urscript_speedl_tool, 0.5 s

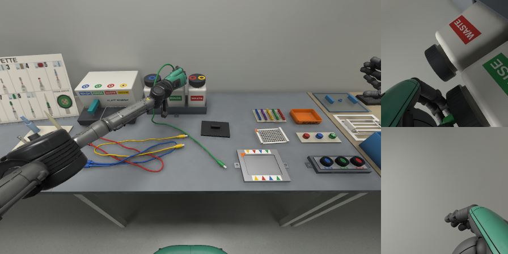R 454 202 360, -86 -8 50, 50 -29 82, 96, tips 15 -12 123, 21 106 124, 4 106 125, -13 107 122, -28 104 102. L -76 358 670, -28 7 96, -96 2 -28, 6, tips 14 -38 123, 24 -61 126, 5 -58 126, -10 -43 56, -22 -42 51. Base. Head 0 43. Camera 566, 0 73 69, 100 0 0

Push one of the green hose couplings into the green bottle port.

speedl(in_tool([0.000, 0.000, 0.000, 0.00, 0.00, 0.00]), a=5) # right
rq_move(0) # right
set_thumb([0.000, 0.000, 0.000]) # right
set_index([0.000, 0.000, 0.000]) # right
set_middle([0.000, 0.000, 0.000]) # right
set_ring([0.000, 0.000, 0.000]) # right
set_little([0.000, 0.000, 0.000]) # right
speedl(in_tool([-0.036, -0.020, -0.009, 0.00, 0.00, 0.00]), a=5) # left
rq_move(206) # left
set_thumb([-0.021, 0.123, 0.080]) # left
set_index([0.014, -0.077, 0.034]) # left
set_middle([0.004, -0.076, 0.040]) # left
set_ring([0.000, 0.006, 0.016]) # left
set_little([0.001, 0.005, 0.017]) # left
set_base([0.000, 0.000, 0.002])
set_head([0.00, 0.00])
